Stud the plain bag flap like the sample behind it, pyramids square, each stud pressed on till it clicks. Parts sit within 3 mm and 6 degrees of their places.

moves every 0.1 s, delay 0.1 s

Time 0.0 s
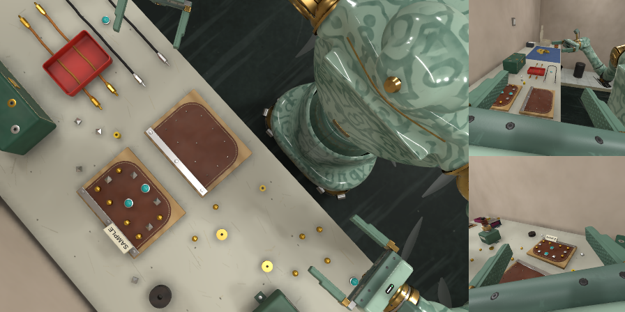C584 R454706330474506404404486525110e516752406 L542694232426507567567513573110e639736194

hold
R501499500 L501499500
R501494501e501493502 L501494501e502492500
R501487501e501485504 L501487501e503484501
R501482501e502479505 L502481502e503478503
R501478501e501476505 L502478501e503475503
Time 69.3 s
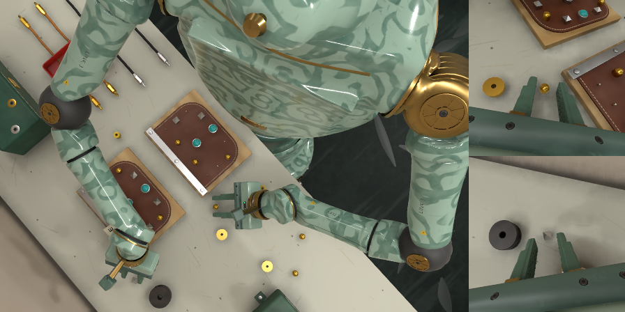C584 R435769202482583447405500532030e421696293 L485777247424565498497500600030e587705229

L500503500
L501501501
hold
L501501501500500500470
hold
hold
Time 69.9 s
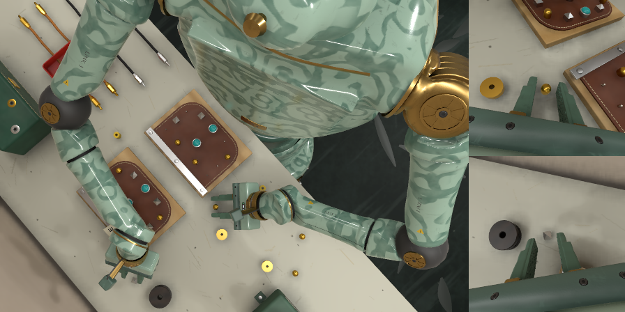C584 R435769202482583447405500532030e421696294 L485778247424564498498500600017e587705230

hold
L501500499
L501494500
L501486502
L502475508
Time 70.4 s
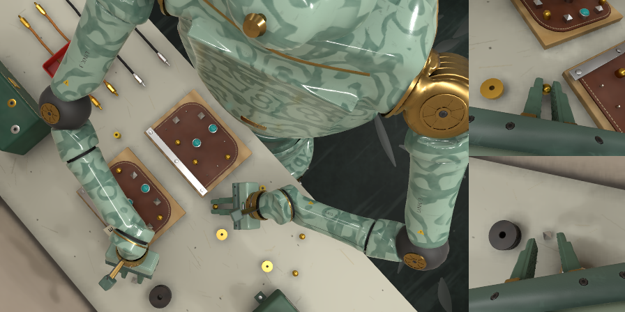C584 R435769202482583447405500532030e421696294 L485775247424565498497500600014e587703228

L503469517
L505475530
L505487541
L505500540
L504507531
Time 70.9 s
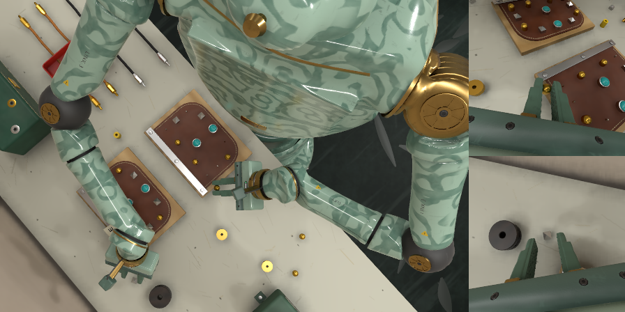C584 R435769202482583447405500532030e421696294 L487766263424565498497500600014e589705230

L503507518
hold
L501501501
hold
L500501500
L494503500
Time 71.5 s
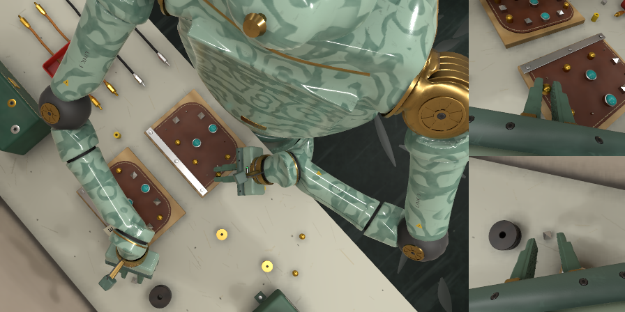C584 R435769202482583447405500532030e421696294 L487768267424564498497500600014e588708233

L487506500
L485507500
R501501500 L487506500
R499508494500502500500 L492505500
R498516488501503500500 L497505500
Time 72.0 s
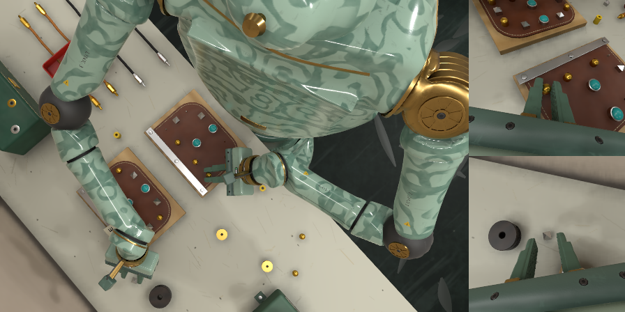C584 R435770201481583447406500533030e422697293 L480771267424564498497500600014e582710234

R499518490 L500505501
R500514495500501501500 L501504501
R500510498 L501504501
R500506499 L501504501
hold
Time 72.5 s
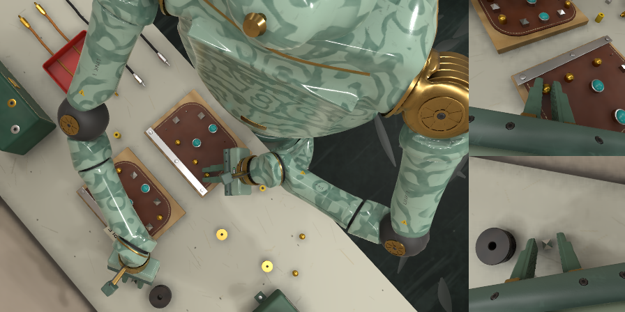C584 R434777197480583448406500535030e429699289 L480773267424564498497500600014e581711234

hold
R501500501
R501500501500500500470
hold
hold
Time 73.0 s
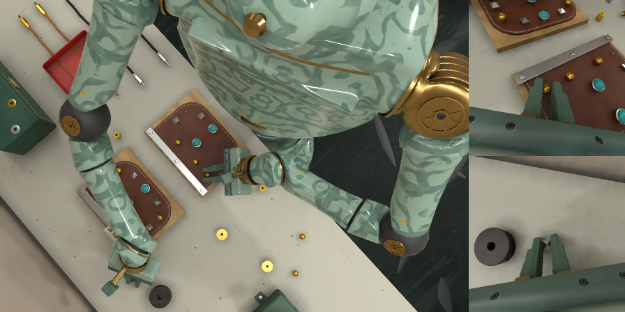C584 R434777197480583448406500535013e429699289 L480773267424564498497500600014e581711235

hold
R501496501
R501489501
R501488500
R502493500
hold
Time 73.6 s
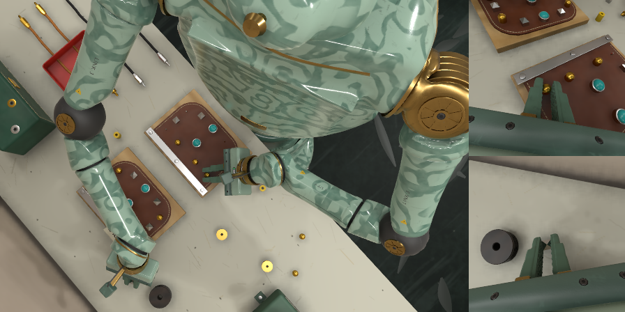C584 R434774197480583448406500535013e427698289 L480773267424564498497500600014e581711235

hold
hold
L501500500500500500510
L501500500500500500507
hold
hold
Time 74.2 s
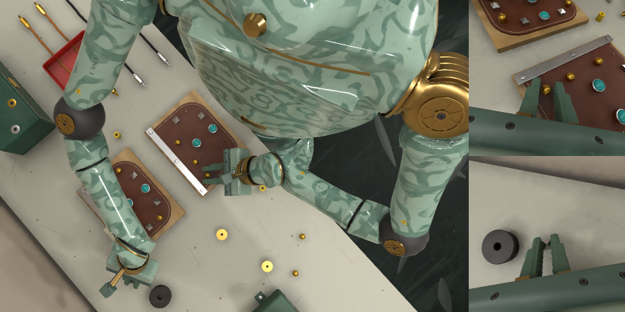C584 R434774197480583448406500535013e427698289 L480773267424565498497500600021e581711234

L502497501
L502491501
L502489500
L501492500
L501496500
L501498501
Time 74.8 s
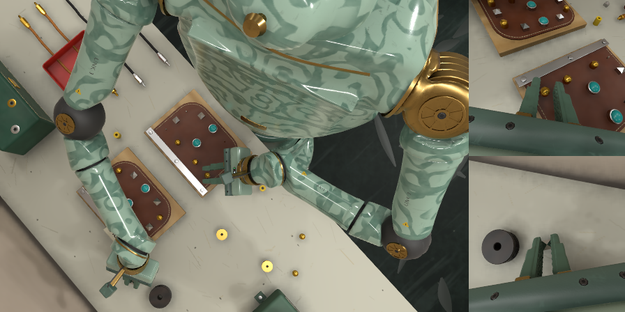C584 R434774197480583448406500535013e427698289 L480769267424565498497500600021e581709233

hold
hold
L501500501500500501486
hold
L501500500500500500500
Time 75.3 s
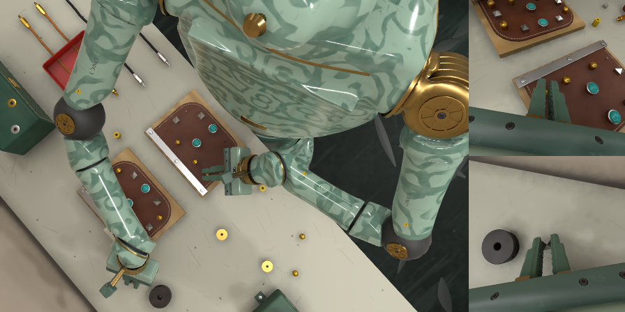C584 R434774197480583448406500535013e427698289 L480769267423564498497500600004e582710233

hold
L501503500
L502507501
R503492505500498500500 L502510501
R508478512500495500500 L502511500
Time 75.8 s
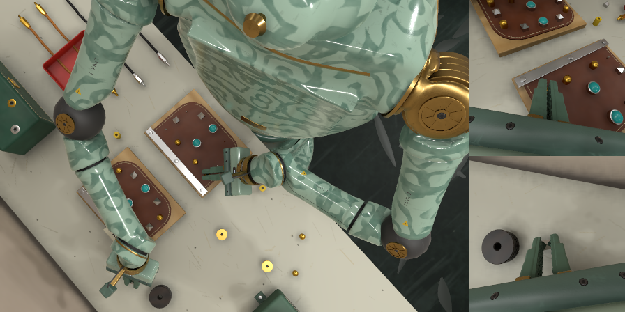C584 R435772198481583448406500534013e426697290 L480770267423564498498500600004e582710234

R515473523500490500500e468488518 L502514500
R523480534500485500500 L502515500
R528491542500482499500 L502513500
R530497545501481499500 L502507501
R531500546501480499500 L502501501
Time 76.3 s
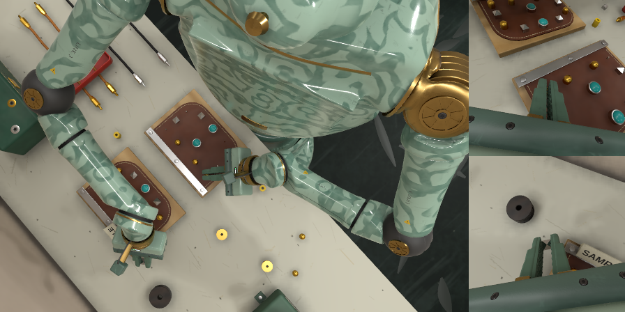C584 R444764213493583444401500513013e413694299 L480770267422562498497500600004e582711234

R531500546501480500500 L502494501
R532500547500480500500 L506485498500499499500
R532500548500480499500 L515478493500497500500
R532500548500480499500 L528482486500495500505
R531500548500481500500 L539490480500492500500
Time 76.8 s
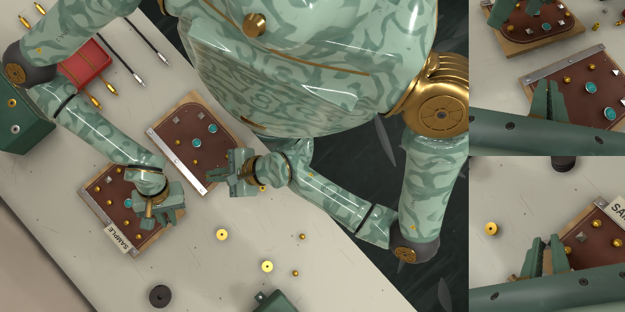C584 R461763239515583446404500474013e404693315 L486763264424564495493500600005e588707231

R531501548501481500500 L546497476500490500508
R532501548501480499500 L548500475500489500500
R531500547500480499500 L548501475500489500508
R529501547500481500500 L547500475500489501500
R527504542500484500500 L548500475500489501507
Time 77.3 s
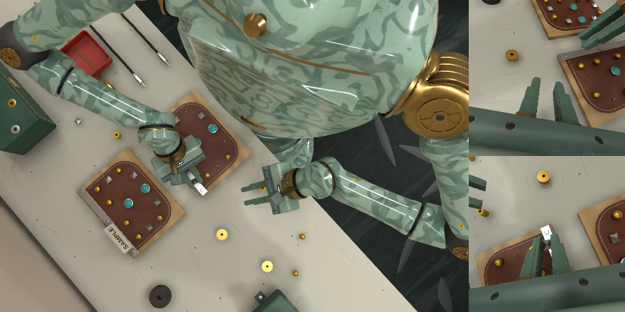C584 R477764264532583454419500442013e401693323 L509762251426564481474499597021e613699235

R522509534500489500500 L548501475499490500500
R515508522500493500500 L548501475499490500500
R507505510 L548502475500489500500
L547505475500489500500
L545510476500490500500
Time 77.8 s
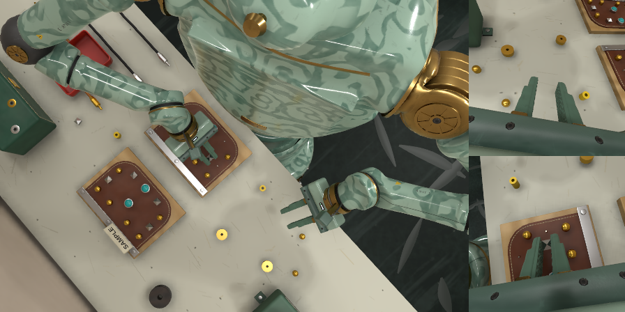C584 R483767274538583458426500433013e402695325 L534763237431565467456500590028e631686243

L538515480500492501503
L529518486499494501500
L519515492499496500500
L509508496
hold
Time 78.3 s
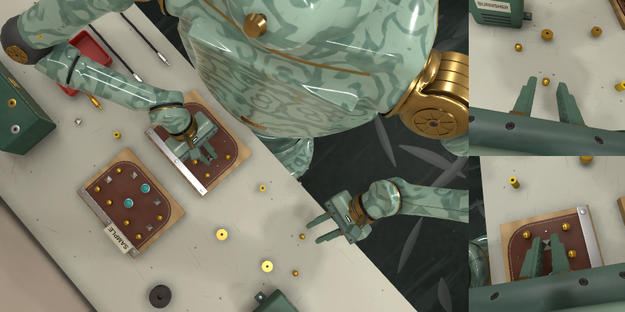C584 R483767274538583458426500433013e402695325 L547769230434564460448500585031e635684246

hold
hold
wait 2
R506504496
R511508491
R513510489
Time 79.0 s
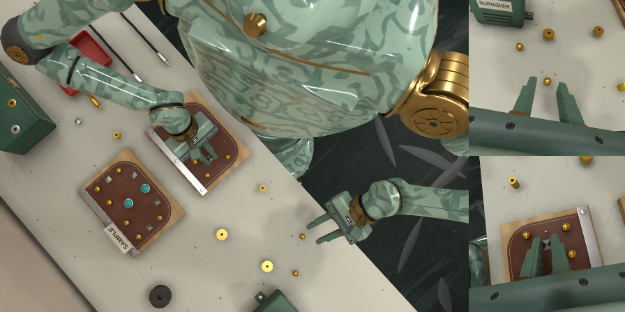C584 R484768273537583458426500433013e404697323 L547769230435564460448500585031e635684246

R511509491 L500502500
R507507495500501500500 L492509497
R504505499 L485517494
R501504500 L486519494
R501504500 L492515496
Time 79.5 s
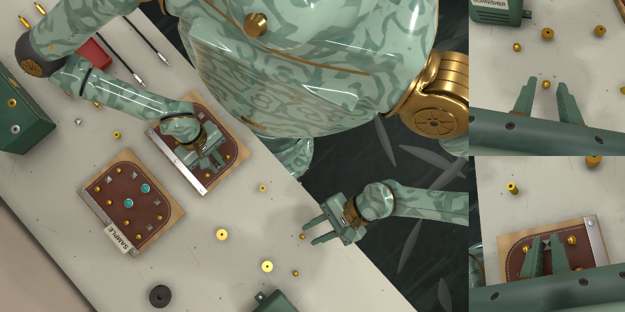C584 R488772269537583458425500434013e407700320 L542774229434564460448500585031e630690245

R502504501 L497510498
R502504501 L499507499
L501504500
hold
hold
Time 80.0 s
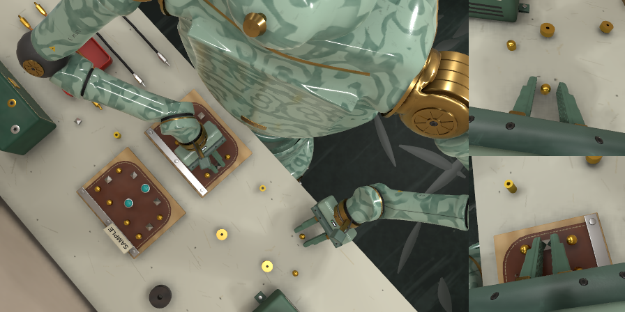C584 R488773269537583458425500434013e407700320 L540778228434564460448500585031e629692245

L502501500500500500469
hold
hold
R502502500
L501500500
L501494500
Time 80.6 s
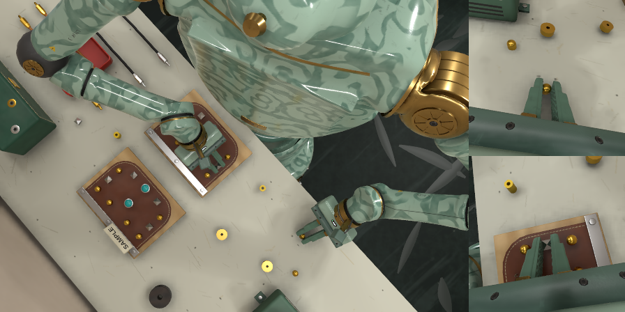C584 R488773269537583458425500434013e407700320 L540778228434564460448500585014e629692245

L501488500
L502491501
hold
L501500500
hold
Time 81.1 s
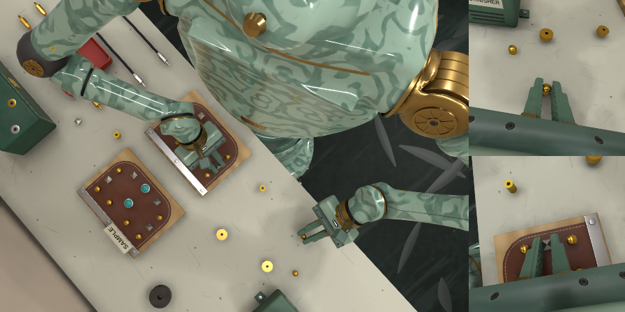C584 R488773269537583458425500434013e407701320 L540775228435564460448500585014e630690245

R502503500
R502507500
R502510501
R502506500
R502502500502500500510
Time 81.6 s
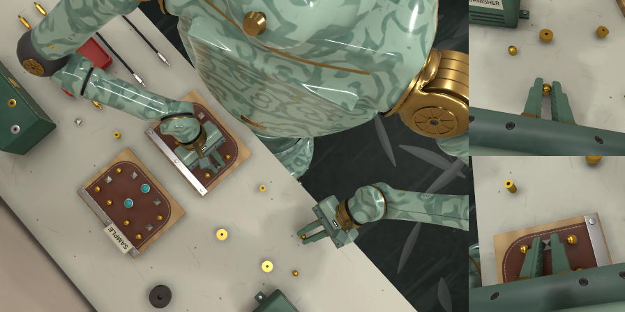C584 R488773269538582457425499434013e407701321 L540774228435564460448500585014e630690245

R502501501501500500508
hold
R502500501
R502499500
R503493499
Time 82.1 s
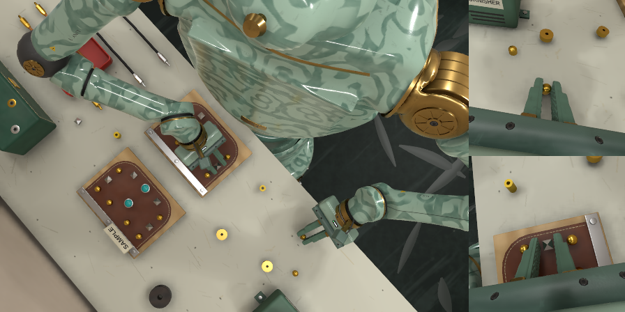C584 R488774269538583458425500434021e407701320 L540775228435564460448500585014e630690245

R503487498
R502489498
R502494499
hold
hold
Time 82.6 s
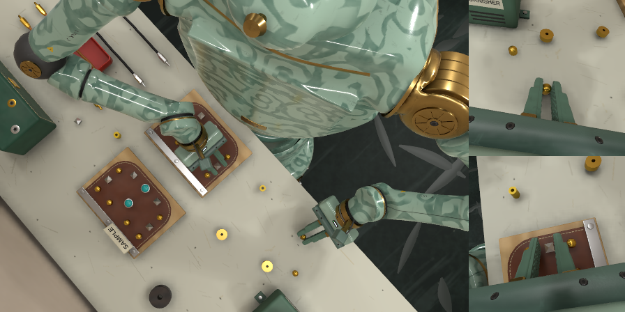C584 R488769269538583458425500434021e406699319 L540775228435564460448500585014e630690245

hold
R501500501500500500487
hold
hold
hold
R501502500
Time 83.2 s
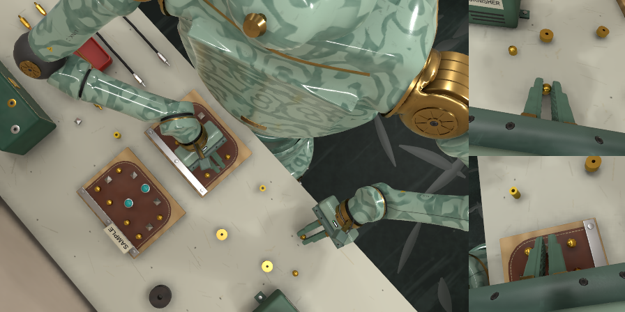C584 R488769269538583458425500434007e406699319 L540775228435564460448500585014e630690245

R501507500
R502511501 L498493504500502500500
R502513501 L492479511500505500500
R501515502 L482474521500510500500
R501516502 L472481531501515500500
